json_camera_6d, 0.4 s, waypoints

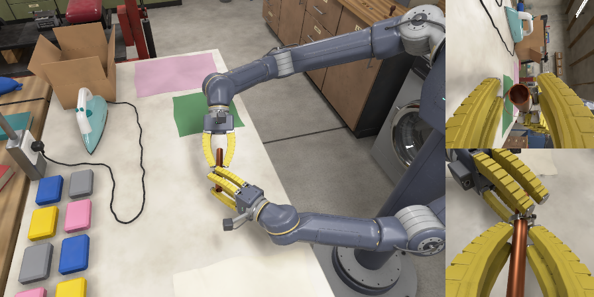R -10 53 911, 1 100 -7, -100 1 2, 18. L -23 93 888, -74 -42 53, -11 -70 -71, 47. Camera 1698, -3 -68 -73
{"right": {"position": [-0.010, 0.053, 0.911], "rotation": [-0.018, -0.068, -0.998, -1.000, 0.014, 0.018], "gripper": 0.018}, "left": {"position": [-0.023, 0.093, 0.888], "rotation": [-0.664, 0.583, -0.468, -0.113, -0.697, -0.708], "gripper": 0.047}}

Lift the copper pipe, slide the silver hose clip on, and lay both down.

{"right": {"position": [-0.011, 0.052, 0.912], "rotation": [-0.018, -0.069, -0.997, -1.000, 0.014, 0.018], "gripper": 0.010}, "left": {"position": [-0.023, 0.092, 0.892], "rotation": [-0.667, 0.574, -0.474, -0.107, -0.704, -0.702], "gripper": 0.078}}
